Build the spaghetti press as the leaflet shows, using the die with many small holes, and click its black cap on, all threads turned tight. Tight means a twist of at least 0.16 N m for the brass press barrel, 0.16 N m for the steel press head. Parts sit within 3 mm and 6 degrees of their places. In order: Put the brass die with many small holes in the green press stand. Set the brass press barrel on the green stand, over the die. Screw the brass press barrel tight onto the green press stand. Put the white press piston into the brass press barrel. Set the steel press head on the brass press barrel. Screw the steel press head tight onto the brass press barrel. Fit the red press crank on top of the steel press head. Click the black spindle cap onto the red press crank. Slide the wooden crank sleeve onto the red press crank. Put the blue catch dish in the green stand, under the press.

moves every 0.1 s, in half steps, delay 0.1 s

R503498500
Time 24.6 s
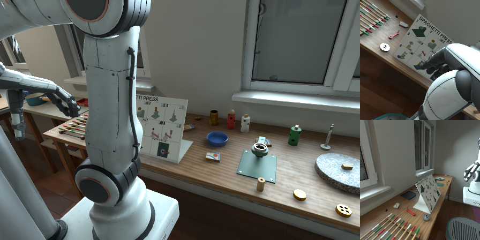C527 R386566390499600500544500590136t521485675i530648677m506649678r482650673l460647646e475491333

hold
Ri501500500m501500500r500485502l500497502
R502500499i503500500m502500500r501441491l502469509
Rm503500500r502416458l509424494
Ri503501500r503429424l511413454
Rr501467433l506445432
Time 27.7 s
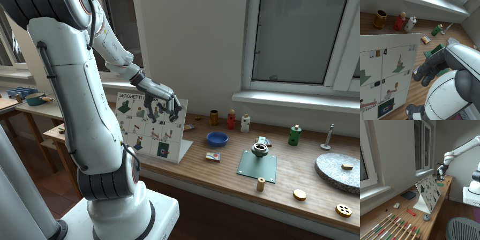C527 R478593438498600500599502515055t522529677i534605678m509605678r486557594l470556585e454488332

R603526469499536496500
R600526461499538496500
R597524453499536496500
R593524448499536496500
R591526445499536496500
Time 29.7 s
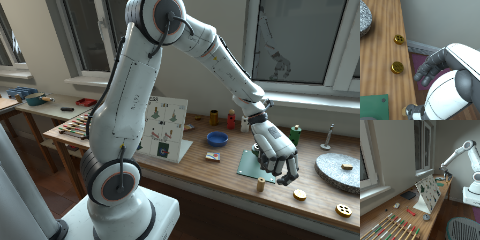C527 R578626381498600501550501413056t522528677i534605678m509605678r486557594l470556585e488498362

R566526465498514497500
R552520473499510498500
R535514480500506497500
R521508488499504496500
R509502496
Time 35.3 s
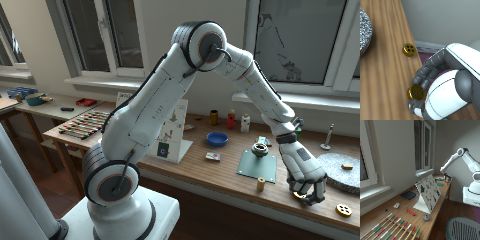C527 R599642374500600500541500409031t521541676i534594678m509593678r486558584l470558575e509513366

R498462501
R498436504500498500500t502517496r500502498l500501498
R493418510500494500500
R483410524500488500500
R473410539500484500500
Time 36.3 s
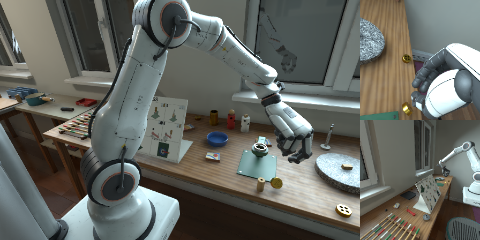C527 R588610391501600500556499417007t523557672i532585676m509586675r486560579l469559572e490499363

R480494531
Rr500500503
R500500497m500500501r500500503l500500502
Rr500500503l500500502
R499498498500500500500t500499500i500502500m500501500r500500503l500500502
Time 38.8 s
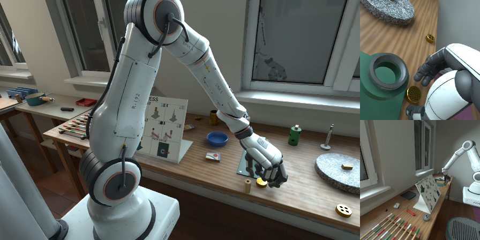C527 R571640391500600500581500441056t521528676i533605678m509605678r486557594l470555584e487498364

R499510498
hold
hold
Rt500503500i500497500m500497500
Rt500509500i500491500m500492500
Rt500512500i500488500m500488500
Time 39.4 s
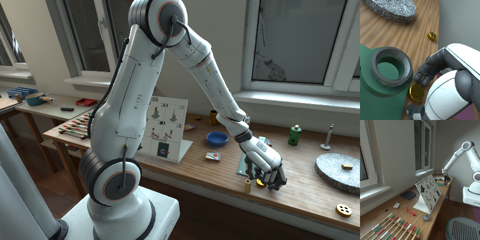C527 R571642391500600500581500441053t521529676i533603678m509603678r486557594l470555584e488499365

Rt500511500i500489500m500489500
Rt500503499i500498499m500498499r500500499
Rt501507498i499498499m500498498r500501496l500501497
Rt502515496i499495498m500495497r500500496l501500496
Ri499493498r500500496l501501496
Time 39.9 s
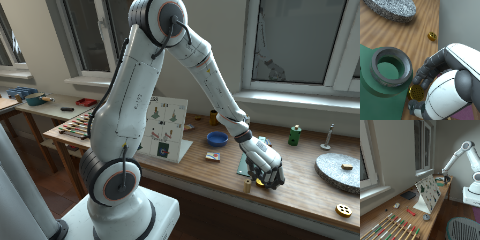C527 R571642391500600500581500441033t521540676i533594678m509594677r486557591l470556583e488499365

Rt501515496i499491498m499492498r500500496l501501496
Rr500500496
Ri499491498r500501496l500501497
Rr500501496l500501497
Rt501515496r500501496l500501497
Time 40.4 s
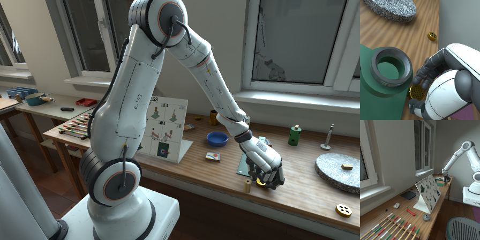C527 R571642391500600500581500441031t521541676i533593678m508593677r486558585l470557577e488499365

R499496498
R499482498r499501497l500501497
R499462498
R500438500
R500420500500496500500r500502499
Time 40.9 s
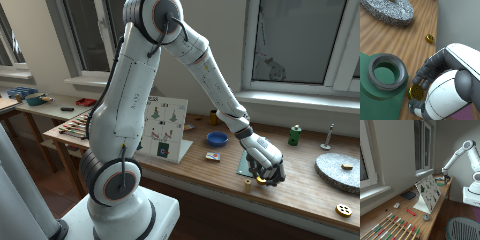C527 R571637391500600500581500441031t521541676i533593678m508593677r486559581l469559573e486498363

R501406504500494500500
R501400509500492500500
R503400522500490503500
R506406540500490503500
R510434562500490500500
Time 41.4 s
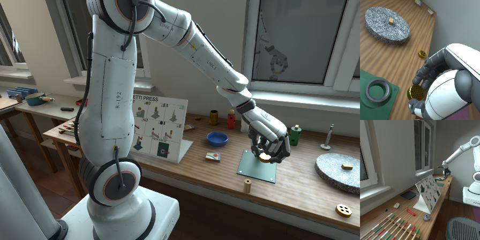C527 R572611394500600500585500447031t521541676i533593678m508593677r486560580l469559572e474491354

R510464576500492500500
R509490572500494500500
R509506557500496500500
R505510538
R503508525503498500500
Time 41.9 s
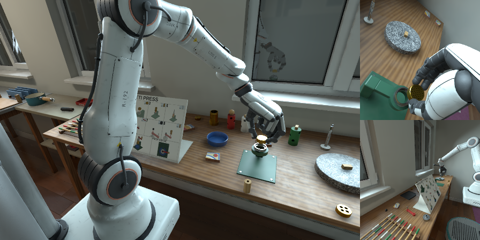C527 R574605412500600499588500452031t521541676i533593678m508593677r486560580l469559572e476493360

hold
R500500500
hold
hold
hold
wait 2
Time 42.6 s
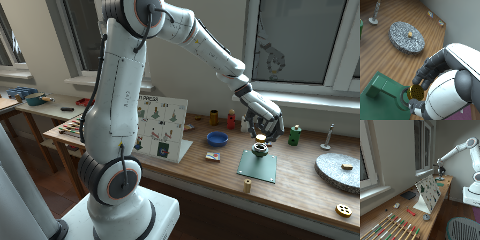C527 R574606414500600500588500453031t521541676i533593678m508593677r486560580l469559572e478494361

hold
R500500497t500515496m501493498r499501499
R500504497
R500508497
R500508497497500500500
R500508497
R499510498
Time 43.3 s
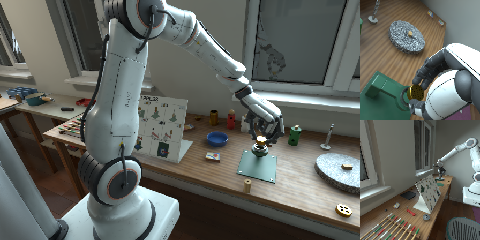C527 R575608414500600499588500453031t520541676i534593678m509594677r485561579l469559572e478495362

R499510498
R499510498
R499508498
R499508498
R499506498
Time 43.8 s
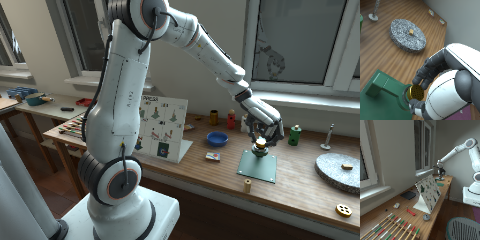C527 R575611414500600499588500453031t520541676i534593678m509594677r485561579l469559572e480495363

R499504498
R499504498
R499504498
R499502498
R499502498t503515496
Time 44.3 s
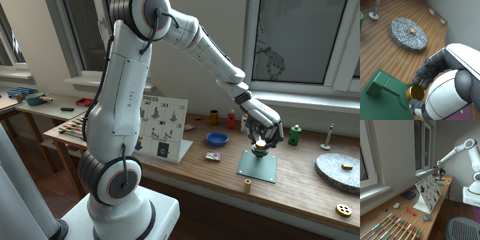C527 R575613414500600499588500453031t520541676i534593678m509594677r485561579l469559572e480496364

hold
R499500498498500501500
hold
hold
Rt501509498i499495499m500496499
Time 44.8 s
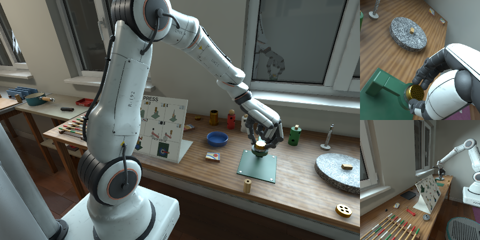C527 R575614414499600498588500453031t521541676i534593678m509593677r485561579l469559572e481496365

Rt500502500i500499500m500499500
Rt500499500i500501500m500501500
Rt500499500i500502500m500502500
Rt500498500i500503500m500503500
Rt500497500i500503500m500504500
Rt500494500i500506500m500508501r500499502l501498503
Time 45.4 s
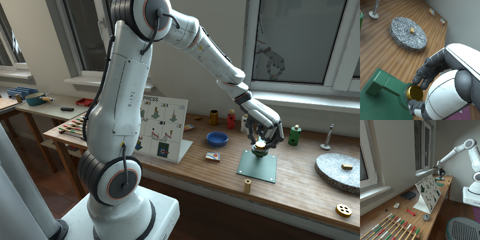C527 R575614414499600498588500453035t521539676i534595678m509595677r485561579l469559572e481496365

Rt500494500m500507501r500499505l500499505
Ri500504500r500498505l501496506
R499494498t500497500i500502500r500498509l501498507
R499478498t500492500i500507500m500506500r500500506l500500505
R498456501t500491501i500508500m500508500r500501505l501500505
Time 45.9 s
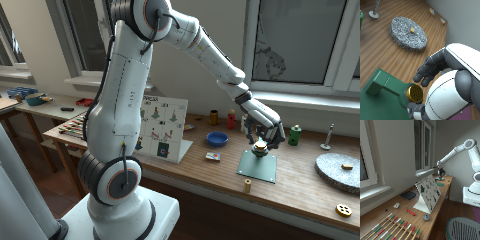C527 R575614414499600498588500453049t521532676i534601678m509602678r486558586l469555579e481496364

R495436513502496499500i500507500r500500503
R489426530500492500500r500498503l501500502
R482440557500486500500r500499502l500500501
R475462582500480500500r500499502
R471484594500476500500r500500501
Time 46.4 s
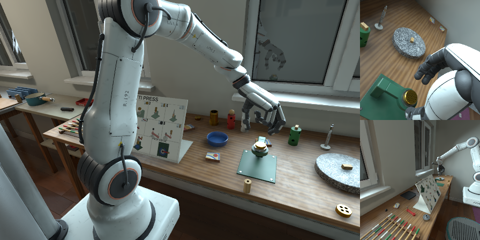C527 R573598421500600499591500458066t521523677i534610678m509610678r486557593l470556584e476494362

R471498597501472502500
R471506597501470502500
R471510597503468500500
R469512598503466500500
R469514598503466500500
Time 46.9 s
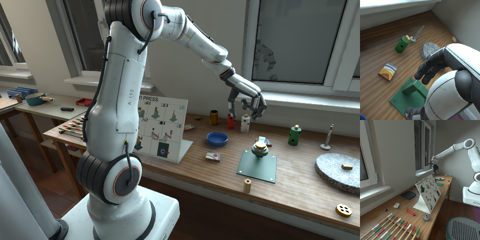C527 R565597448500600498599500483066t521523677i534610678m509610678r486557594l469555584e476497370

R471514597503466500500
R472514596504466499500
R471512594506466501500
R471514597504466502500
R471514597503466500500
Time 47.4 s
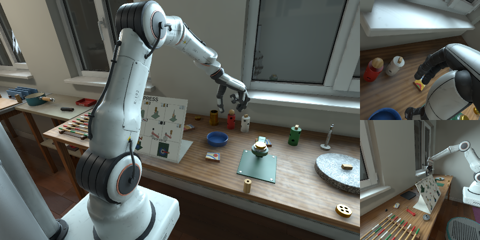C527 R557601475500600498599500516066t521523677i534610678m509610678r486557594l469555584e477502381

R471516597504468499500
R472516596504470499500
R473520593504472502500
R475526586504476502500
R477532578504480499500
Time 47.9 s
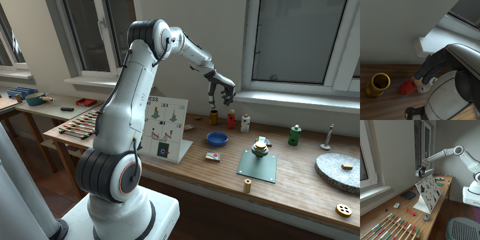C527 R549606502500600498590501544066t521523677i534610678m509610678r486557594l469555584e480512394

R481534560504486499500
R489534540504490499500
R497528520504492499500
R497520507
R500508500
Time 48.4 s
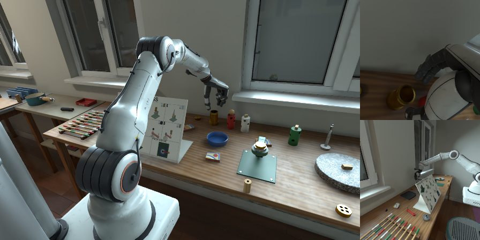C527 R544615516501600499583500556066t521523677i534610678m509610678r486557594l469555584e481522403

hold
hold
hold
R500516503
R500534507501500502500
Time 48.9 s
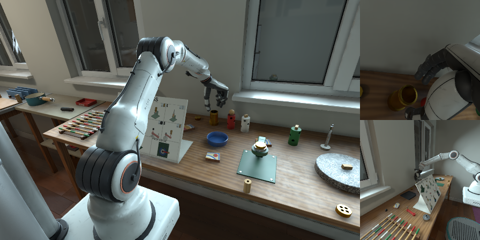C527 R545616517501600500583499556066t521523677i534610678m509610678r486557594l469555584e481522403

R499546506
R500546500
R499536498
R500524497
R500510497
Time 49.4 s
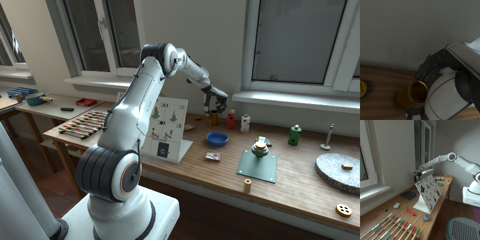C527 R544628518500600500583500556066t521523677i534610678m509610678r486557594l469555584e482527406

R500502497
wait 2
Rt501504500i500498500m500497500
Rt501509500i500492500m500491500
Rt500513500i500488500m500488500
Rt500511500i500488500m500488500
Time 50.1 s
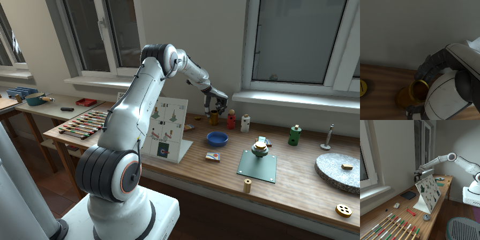C527 R544629518500600500583500556055t522528677i534605678m509605678r486557594l469555584e482527406

Rt500503499i500499500m499498499l501500500
Rt501509497i499498499m499497498r500500497l501500498
Rt501518495i499494498m499494497r500500496l501501496
R499498498t501521495i499491498m500491497r500500496
Rr500500496l501501496
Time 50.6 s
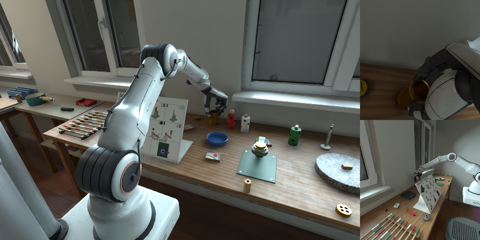C527 R544629518500600500583500556043t521535676i534600678m508599677r486557591l470556582e482527406

Rt502520495i499490498m500490497r500500496l501501497
Rr500501496l501501497
Rr500501496l500501497
hold
R500494497r500501496l500501497
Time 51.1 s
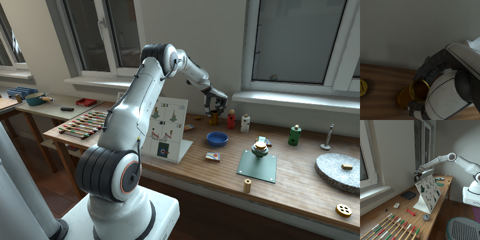C527 R544629518500600500583500556042t521536676i534599677m509598677r486558585l470558577e482527406

R501480494
R502460489r499501497l500501497
R503436473r499501497
R506418457
R506404449i498490498r500502499
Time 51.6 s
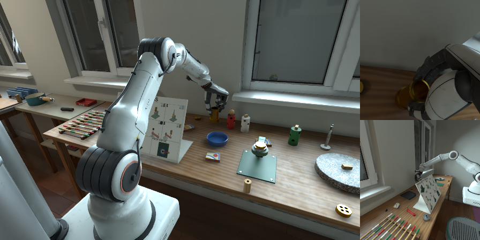C527 R545620514500600500583500556042t521536676i534599678m509598677r486559580l469559573e482522403

R504398453
R492398461
R479402471
R471418479
R468438486
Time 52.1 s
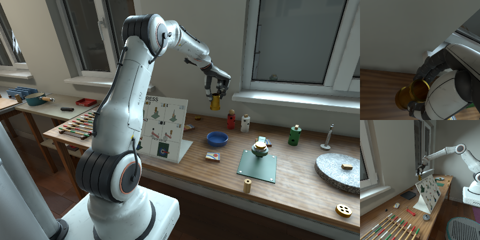C527 R542594504500600501583499556042t521536676i533599678m509598677r486560580l469559573e477508389

R470462492
R478480496
R487492499
hold
hold
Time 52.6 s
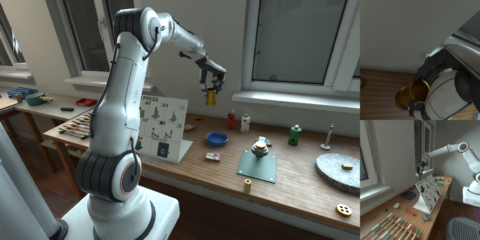C527 R537588503500600500583500556042t521536676i533599678m509598677r486560580l469559573e473504386

hold
B500497500
B500487500
B500474500
B500461500
B500451500
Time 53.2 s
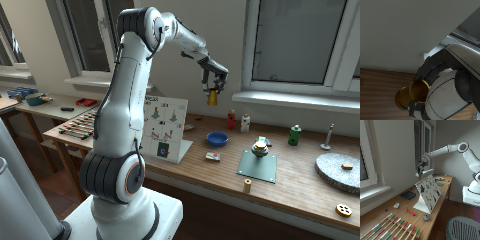C527 R541588501500600500583500556042t521536676i533599678m509598677r486560580l469559573e478504384

B499444500
Rt501520496r499501499 B499441500
B499440499
B500444499
B500449500
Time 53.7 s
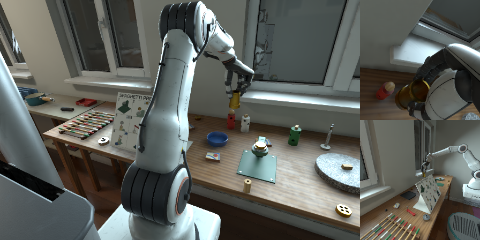C527 R569588486500600500583500556042t521536676i533599678m509599677r485561580l469559572e506504370

B500457500
B500469500
B500483500
hold
hold
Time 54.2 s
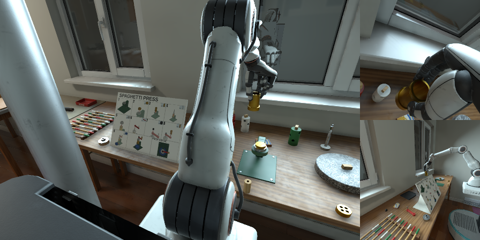C527 R588588477499600500583500556042t521536676i533599678m509599677r485561580l469559572e524504360

hold
hold
hold
R496496481
R493496463500502500500
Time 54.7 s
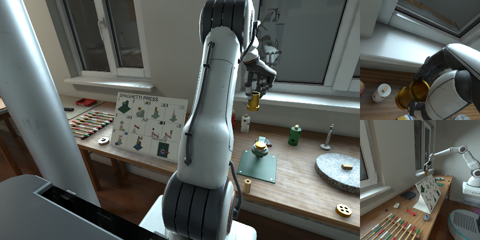C527 R587588477500600500583500556042t521536676i533599678m509599677r485561580l469559572e524504361

R490496441500504500500
R485498424500506500500
R482500410500510500500
R481500401498512501500
R481500398498514501500
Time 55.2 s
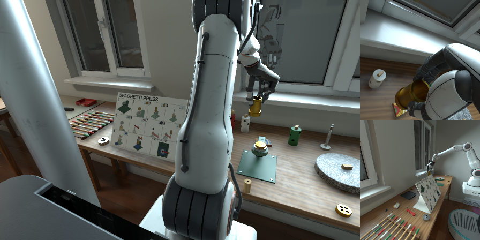C527 R584589461500600501586499551042t521536676i533599678m509599677r485561580l469559572e519496347

R483502400497516500500
R483502400497516500500
R483502400497514502500
R482500402497514502500
R483500411496512501500
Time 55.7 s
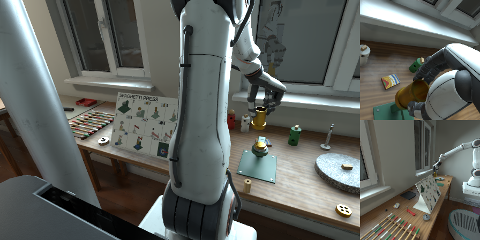C527 R579590433500600501592499539042t521536676i533599678m509599677r485561580l469559572e511489327

R487500426497508500500
R488500442497506500500
R493498459
R496498473
R499496488
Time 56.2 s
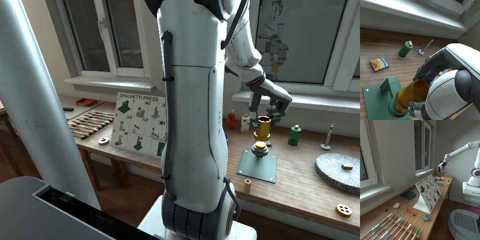C527 R575591415501600501595499532042t521536676i533599678m509599677r485561580l469559572e504488313

R500496497498500501500
hold
hold
Ri499489497m500491498
hold
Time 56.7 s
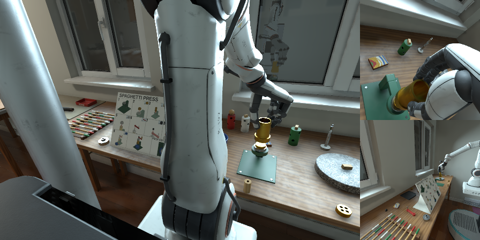C527 R575591413500600500595500532042t521536676i533599678m509599677r485561580l469559572e504488312

hold
R500496500
hold
hold
hold
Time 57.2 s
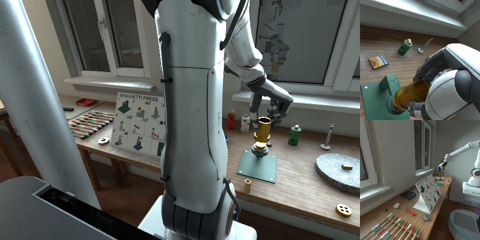C527 R575591414500600500595500532042t521536676i534599677m509599678r485561580l469559572e504488312

R499498498
R498502497
R498506497
R499508498
R499508498499500498500
R498508497
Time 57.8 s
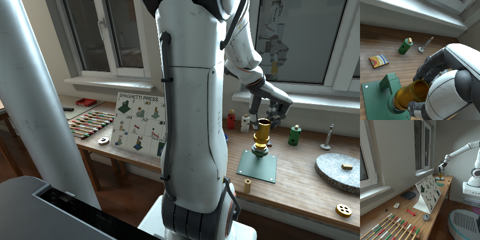C527 R575593413500600500595500532042t520536676i534599677m509599678r485561580l469559572e504488313

R498508497
R499506498
R500506500499500498500
R500506500
R499508498
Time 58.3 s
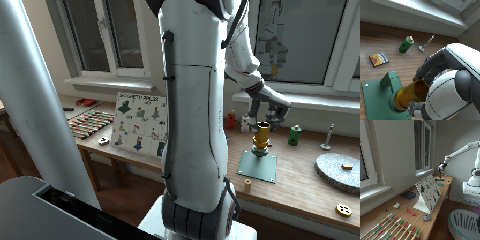C527 R575596413501600499595499532042t520536676i534599677m509599678r485561580l469559572e505488314

R499508498
R500506497
R500504497
R499504498
R499504498
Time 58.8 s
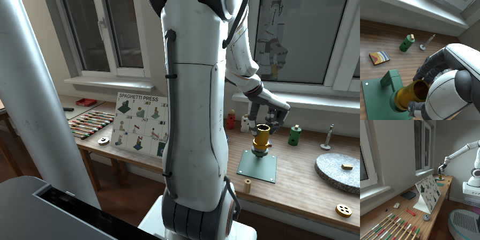C527 R575599413501600499595499532042t520536676i534599677m509599678r485561580l469559572e505488316

R499502498
R500504497
R500506497
R500496497
hold
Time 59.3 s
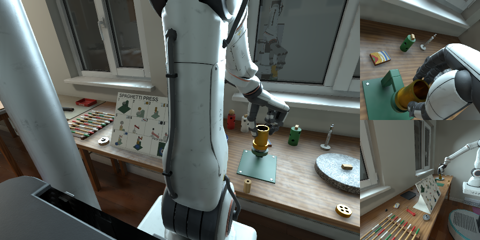C527 R574600414501600499595499532042t521536676i534599677m509598678r485561580l469559572e506488316

Rt503520495i498489498m500491497
hold
hold
hold
hold
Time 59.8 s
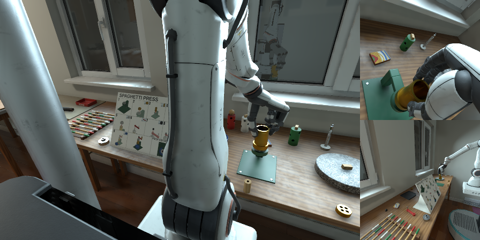C527 R574600413501600499595499532042t521536676i534599678m509598678r485561580l469559572e506488316

R501496502
R500496503
R496496501
R495496496
R497496492
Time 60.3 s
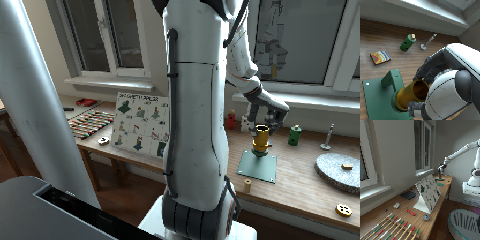C527 R574600414501600499595499532042t521536676i534599678m509598678r485561580l469559572e506488317

R500496493498500501500
R503496493
R504496495
R503496498
R504496502
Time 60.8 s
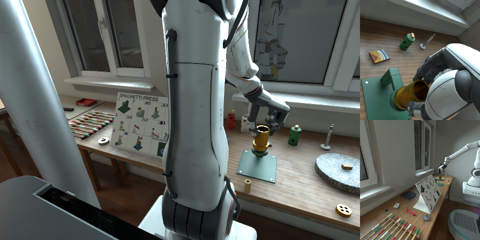C527 R575600413501600498595500532042t522536677i534599678m509598678r485561580l469559572e506488316

R503498505
R501496504
R497496502
R495494503
R491494501
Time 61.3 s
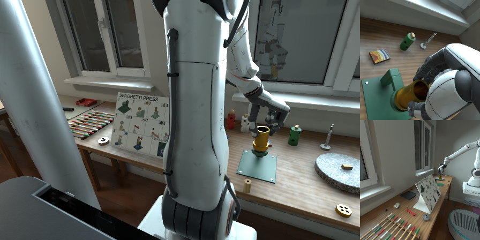C527 R575601413501600498595500532042t521535676i533598678m509598678r485561580l469559572e506488317

R492494499
R494494495
R498496497t502518496i498487497m500489497
R500496500
hold
